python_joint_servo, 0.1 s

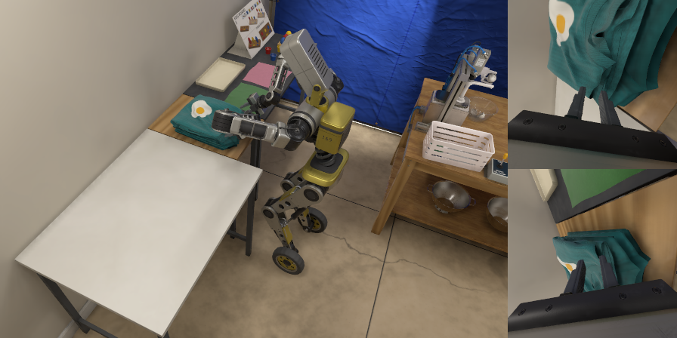R joints 115 17 -132 127 -144 69 36, 456 -66 112, 77 6 -64, -64 -5 -77, 26. L joints 111 33 -132 135 -149 78 33, 442 146 108, 77 7 -64, -64 -5 -77, 25. Torso joints 370. Base. Camera -376 1350 1385, 32 -61 -73, -86 -51 4
right.servo_j([2.012, 0.300, -2.308, 2.223, -2.514, 1.203, 0.633])
right.gripper.move(0.026)
left.servo_j([1.931, 0.575, -2.298, 2.351, -2.595, 1.361, 0.582])
left.gripper.move(0.025)
torso.move(0.370)
base.move(0.000, 0.000, 0.000)

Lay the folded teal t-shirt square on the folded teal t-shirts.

right.servo_j([2.018, 0.323, -2.302, 2.189, -2.477, 1.149, 0.579])
right.gripper.move(0.028)
left.servo_j([1.923, 0.620, -2.263, 2.317, -2.552, 1.316, 0.499])
left.gripper.move(0.028)
